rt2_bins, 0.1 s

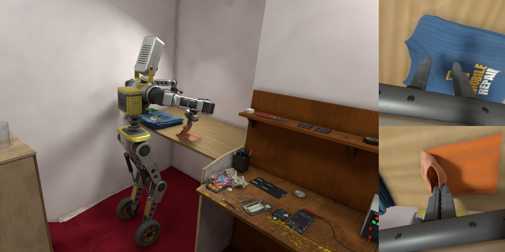R 369 -124 923, -4 32 -95, 12 -94 -32, 2. L 474 216 999, 4 -6 -100, -99 -11 -3, 36. Base. Camera -729 -1417 1492, 62 72 -32, 77 -63 6

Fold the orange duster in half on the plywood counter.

0 128 127 128 128 128 128 255 128 128 128 128 128 128 171 128 128 128
